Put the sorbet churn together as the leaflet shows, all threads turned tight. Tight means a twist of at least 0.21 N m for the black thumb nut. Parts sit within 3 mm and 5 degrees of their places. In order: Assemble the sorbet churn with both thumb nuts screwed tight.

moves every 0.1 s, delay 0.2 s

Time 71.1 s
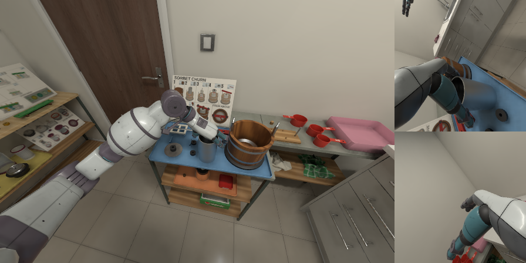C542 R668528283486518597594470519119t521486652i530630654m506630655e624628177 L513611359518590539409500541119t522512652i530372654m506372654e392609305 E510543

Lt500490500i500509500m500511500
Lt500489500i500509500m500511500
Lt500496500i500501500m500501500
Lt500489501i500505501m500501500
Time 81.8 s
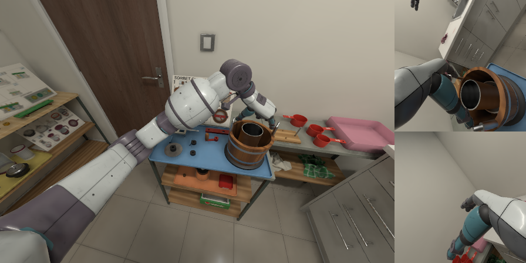C542 R668528283486518597594470519119t521486652i530630654m506630655e624628177 L563589364517591538409500541086t521514652i522371653m508445593e439594330 E510543

L500500506500497500500t500497501i499505502
L499500514499493500500t500494502i499511502
L498499522498488500500t500491501i500514501
L497499529499485500500t500490500i500513500
L496499533499483501500t500490500i500510500
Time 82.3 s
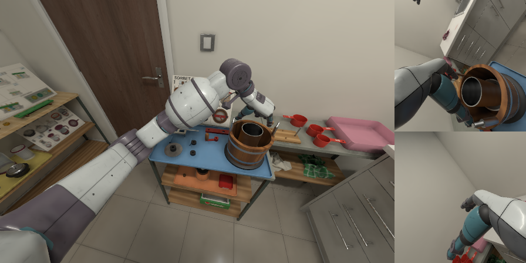C542 R668528283486518597594470519119t521486652i530630654m506630655e624628177 L563589368514591538406500534077t521510653i521380655m508445593e439593330 E510543

L496500535498481501500t500490500i500510500
L496499536499481500500t500490500i500510500
L495500535499481500500t500489500i500510500
L492501533499481500500t500489500i500510500
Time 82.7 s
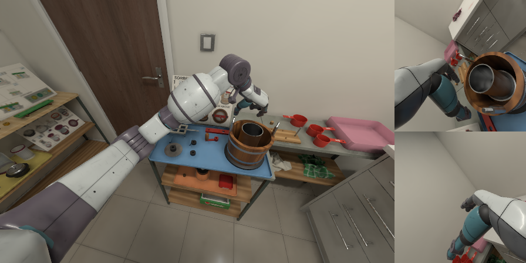C542 R668528283486518597594470519119t521486652i530630654m506630655e624628177 L561589382503593537400500508056t521497653i521394655m508445593e441591331 E510543

L490503530499481499500t500489500i501511500
L487505527499481499500t500490500i501511500
L484508523499482499500t500490500i501510500
L481511518499482500500t500490500i500505500
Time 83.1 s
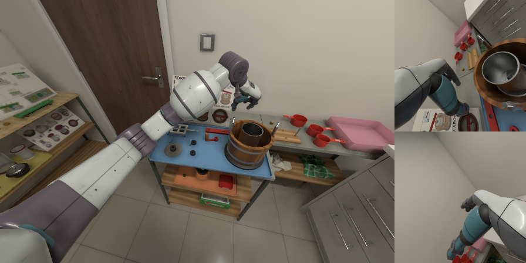C542 R668528283486518597594470519119t521486652i530630654m506630655e624628177 L557590396493594533402500479036t521483653i522407655m508445593e444588332 E510543

L477514514499481500500t500490500i500503500
L473516509499481499500t500499500i500504500
L469519505499481499500t501492498i502513498m500500497
L466520503499481499500t500499500i500501500m500500501
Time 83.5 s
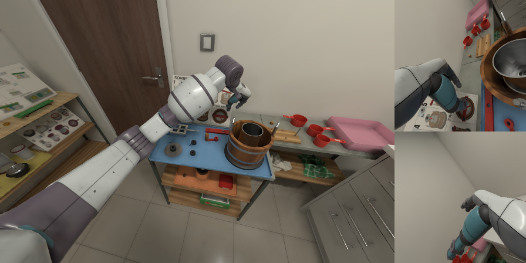C542 R668528283486518597594470519119t521486652i530630654m506630655e624628177 L547595403485595527412500453021t521471653i523415655m508446593e442590331 E510543

L466521501499482499500t500496500i500501500m500500501
L466522501499482499500t500500501i499494501
L466522501499481499500e481513489
L466521501499481499500e481512489
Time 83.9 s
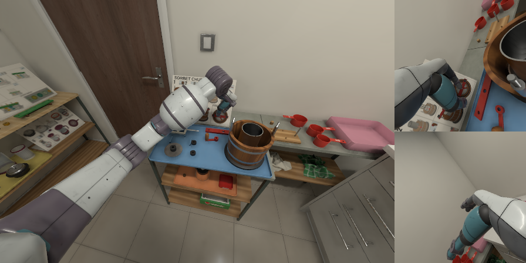C542 R668528283486518597594470519119t521486652i530630654m506630655e624628177 L533604404481596520428501430015t522468653i523419654m508446593e434598327 E510543

L466521501499482499500
L465522501499482499500i500499500
L466521501499481498500
L468523501499481498500
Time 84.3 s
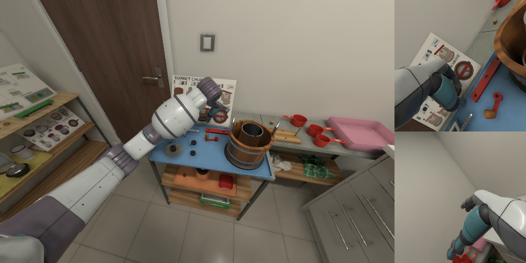C542 R668528283486518597594470519119t521486652i530630654m506630655e624628177 L517613404479597513451501413017t522468653i523417655m508445593e426604322 E510543

L473524500499483499500
L482522501500486499500
L491519501500490500500
L497512500500494501500
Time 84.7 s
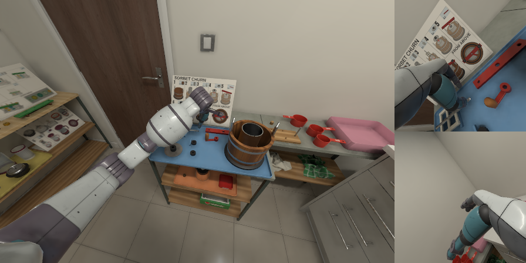C542 R668528283486518597594470519119t521486652i530630654m506630655e624628177 L505623404480598505476500403017t522468653i523416655m508445593e421611316 E510543

hold
L500500500500500500500
hold
L500500500
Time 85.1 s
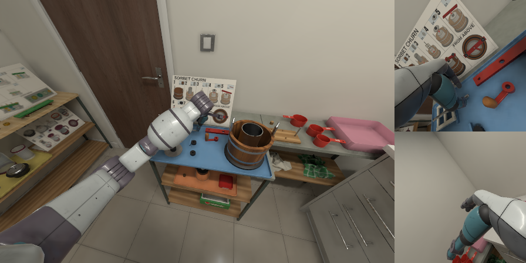C542 R668528284486518597594470519119t521486652i530630654m506630655e624628177 L503628404479598504484500401017t522468653i523416655m508445593e421613314 E510543

hold
hold
hold
L498508500
L496516500e494503496
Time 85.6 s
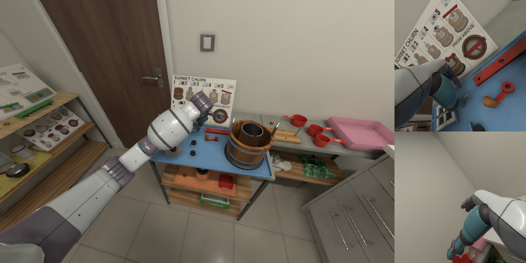C542 R668528284486518597594470519119t521486652i530630654m506630655e624628177 L503628404480598504483500401017t522468653i523416655m508445593e421613314 E510543

L496520500
L496518501
L496515501
L497510500
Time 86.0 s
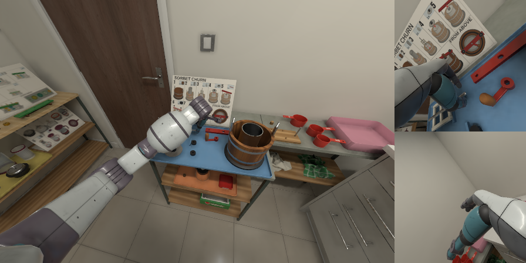C542 R668528283486518597594470519119t521486652i530630654m506630655e624628177 L502634404480598503483500401017t522468653i523416655m508445593e419615312 E510543

L499506500
L500502500
hold
hold
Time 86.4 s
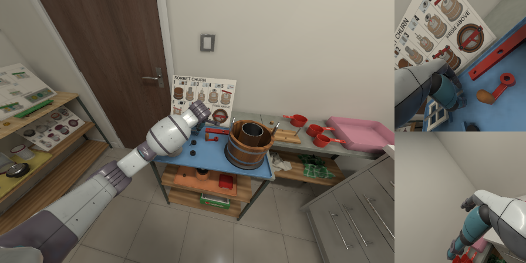C542 R668528283486518597594470519119t521486652i530630654m506630655e624628177 L501638405480598504483500401017t522468653i523416655m508445593e418616310 E510543

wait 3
Lt500496500i500503500
Lt499494500i500505500
hold
Lt500495500i501505500
Lt500495500i500505500
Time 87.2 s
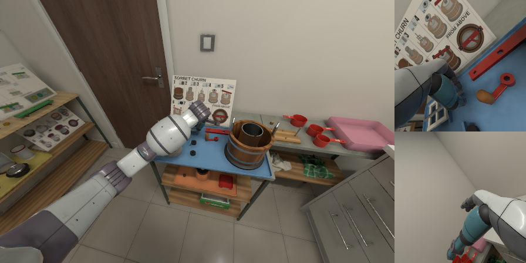C542 R668528283486518597594470519119t521486652i530630654m506630655e624628177 L501638405480598504483500401011t521464653i523419655m508445593e418616310 E510543

Lt500495500i500505500
Lt500495500i500505500
Lt500495500i501505500
Lt500495500i501505500
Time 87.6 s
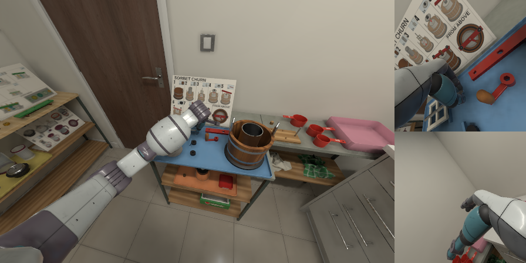C542 R668528283486518597594470519119t521486652i530630654m506630655e624628177 L501638405480598504483500401002t521458654i524425655m508445593e418616310 E510543

Lt500499500i500502500
Lt500495498i500505498m500500499
Lt501491497i501509497m500501496
Lt501488496i502511496
Lm500500496
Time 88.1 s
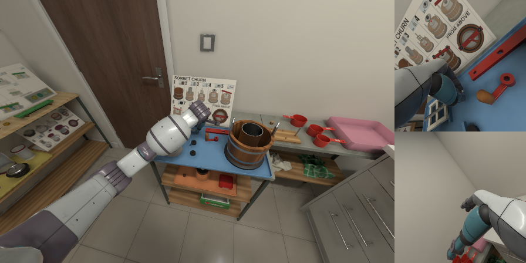C542 R668528284486518597594470519119t521486652i530630654m506630655e624628177 L501638405480598504483500401000t521456654i524428655m508445593e418616310 E510543

Lt501488496i502511496m500500496
Lm500500496
Lm500500496
hold
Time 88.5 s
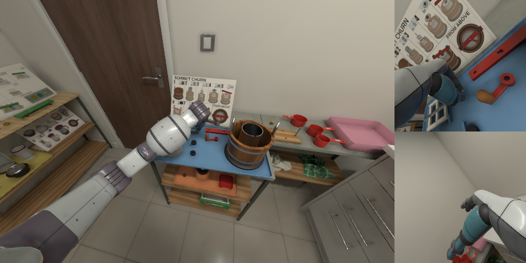C542 R668528283486518597594470519119t521486652i530630654m506630655e624628177 L501638405480598504484500401000t522454653i524429655m508446587e418616310 E510543

Lm500500496
L499494500500500501500
L498483500501500503500m500500497
L496470501501500504500m500499498
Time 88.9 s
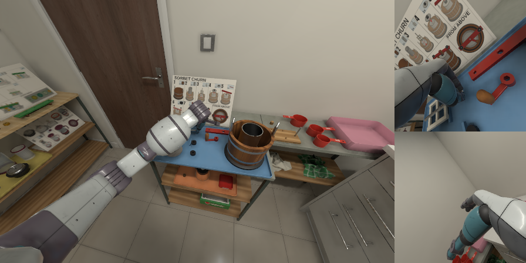C542 R668528283486518597594470519119t521486652i530630654m506630655e624628177 L501638405480598504484500401000t522454653i524429655m509446583e418616310 E510543

L493460502501500506500
L488454503501500507500e498476518
L483454503501500507500e494475518
L477457504500500507500e491476515
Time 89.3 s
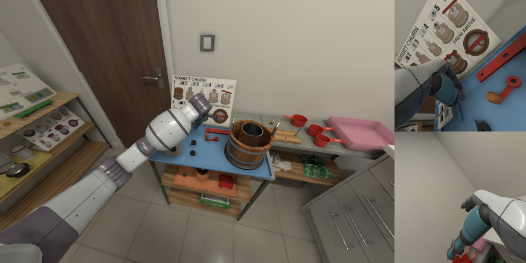C542 R668528284486518597594470519119t521486652i530630654m506630655e624628177 L498626405474596505483501401000t521454653i525429655m509445580e419612314 E510543

L473462504500499508500e488477512
L468463505501499508500
L465468506501500507500
L461473507501500507500
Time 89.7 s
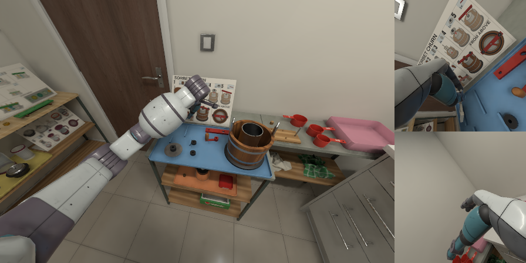C542 R668528283486518597594470519119t521486652i530630654m506630655e624628177 L489607406464593507484501401000t521454653i525429655m509445580e414601321 E510543

L458478507501500507500
L458478507501500507500
L460474507501500507500t503489497m500499499e476480501
L471468505500501505500e482478503
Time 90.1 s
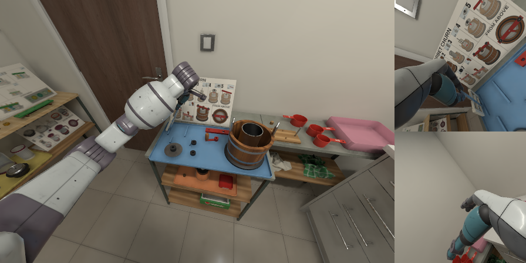C542 R668528283486518597594470519119t521486652i530630654m506630655e624628177 L471595409454589508483501401000t520454653i525429655m509445580e405594322 E510543

L486463503500503504500e491479506
L508464500501508502500
L532473497501513500500
L548479495500515499500
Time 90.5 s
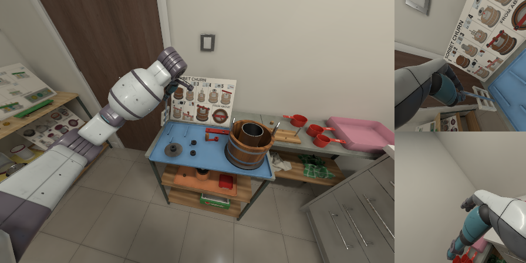C542 R668527283486518597594470519119t521486652i530630654m506630655e624628177 L459582412448585511481501402000t521454653i525429655m509444579e397585323 E510543

L553481494500516498500
L552481494500516498500e523492512
L550481494500517498500
L550481494500517497500
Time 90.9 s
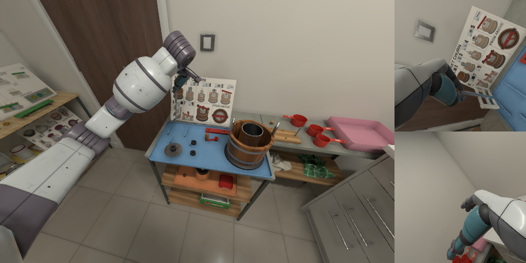C542 R668528283486518597594470519119t521486652i530630654m506630655e624628177 L476572410452585522460502408000t521454653i525429655m509444579e405582328 E510543

L550481495500516497500
L550481495500516498500
L551481495499517498500
L550481495499517497500
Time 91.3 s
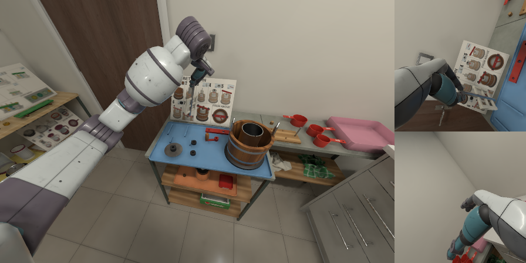C542 R668528283486518597594470519119t521486652i530630654m506630655e624628177 L499563408462586533439503421000t521454653i525429655m509444579e417578333 E510543

L550481495499517497500
L550481495499517497500e528487508
L550481496499516497500
L549481495500516498500
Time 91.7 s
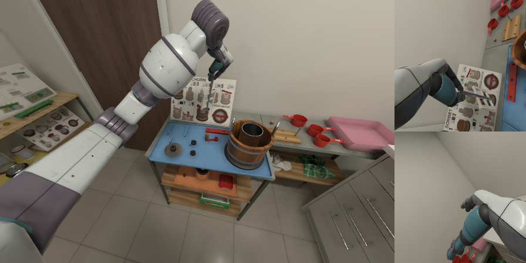C542 R668528283486518597594470519119t521486652i530630654m506630655e624628177 L521555407474588540421504439000t521454653i525429655m509444579e430574337 E510543

L549481493499517498500
L546483487499518497500
L540485478499518497500t503488497
L531489469499517498500e508493501
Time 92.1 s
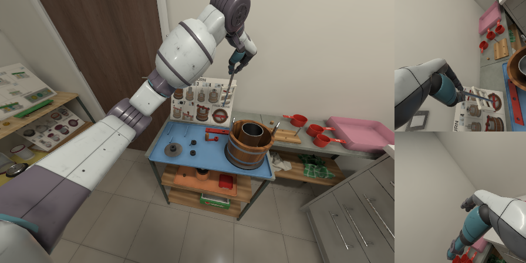C542 R668528283486518597594470519119t521486652i530630654m506630655e624628177 L544547404486589544408505460000t521454653i525429655m509444579e444567340 E510543

L522493462498516498500e495491502
L513496458498515498500e492498501
L508499457498514498500e488500500
L506500456498513499500e485496501
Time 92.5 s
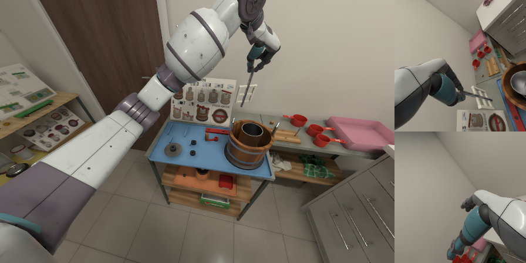C542 R668528283486518597594470519119t521486652i530630654m506630655e624628177 L559542392500590544401507485000t522454654i525429655m509444579e448563341 E510543

L505500456497513499500e490500500
L504507462497511499500
L503516474498508500500
L501522486498504500500
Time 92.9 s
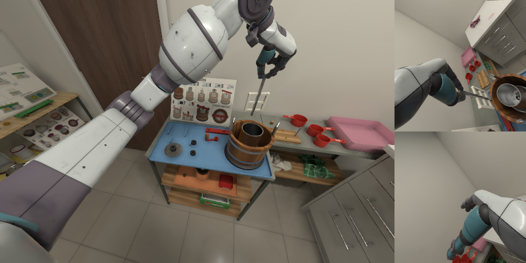C542 R668528283486518597594470519119t521486652i530630654m506630655e624628177 L563541372511590541401509505000t522454654i525429655m509444579e444563341 E510543

L500524495
L499519500
hold
hold
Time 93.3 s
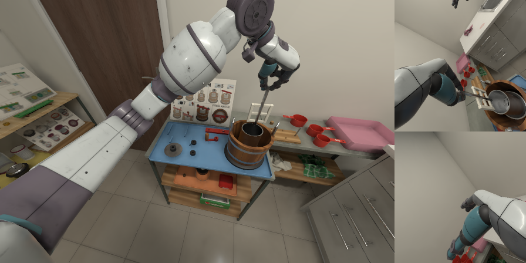C542 R668528283486518597594470519119t521486652i530630654m506630655e624628177 L564549365514591539401510512000t522454654i525429655m509444579e443570339 E510543

hold
hold
L500500500
hold
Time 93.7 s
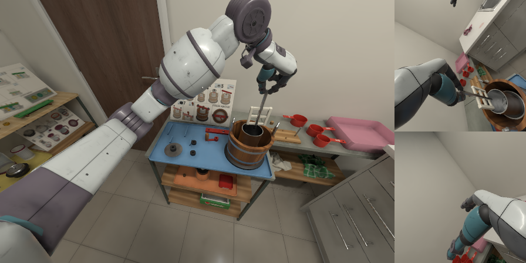C542 R668528283486518597594470519119t521486652i530630654m506630655e624628177 L564551365514591539401510512000t522454654i525429655m509444579e442571339 E510543

hold
hold
L500500500498500501500
L501500501496500503500
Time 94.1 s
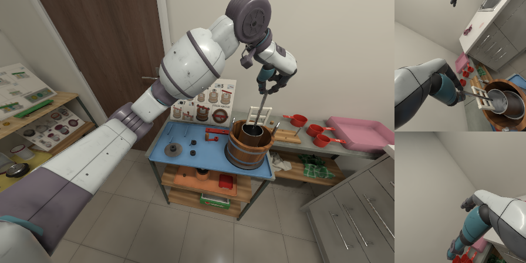C542 R668528283486518597594470519119t521486652i530630654m506630655e624628177 L564552365514591539401510512000t522454654i525429655m509444579e442571339 E510543

L501500502494500505500
L501500502493500505500
L502500501494500504500
L501500500495500504500
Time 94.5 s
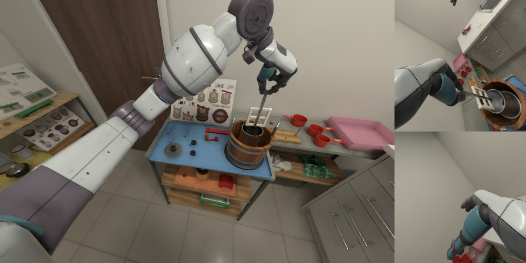C542 R668528283486518597594470519119t521486652i530630654m506630655e624628177 L564552365510594534401506512000t522454654i525429655m509444579e444569339 E510543

L500500500
L500499500
hold
hold
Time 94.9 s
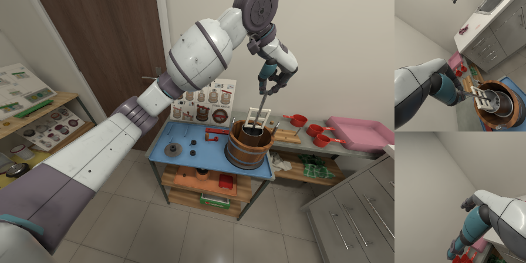C542 R668528283486518597594470519119t521486652i530630654m506630655e624628177 L564552365505596527401502512000t522454654i525429655m509444579e447566340 E510543

hold
hold
hold
L500501500499500500500
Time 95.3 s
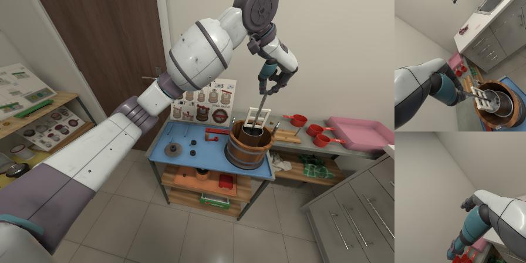C542 R668528283486518597594470519119t521486652i530630654m506630655e624628177 L564552365505596527401502512000t522454654i525429655m509444579e448566340 E510543

L499503500498500501500
L499504500498501502500
L500505500498501502500
L500505499
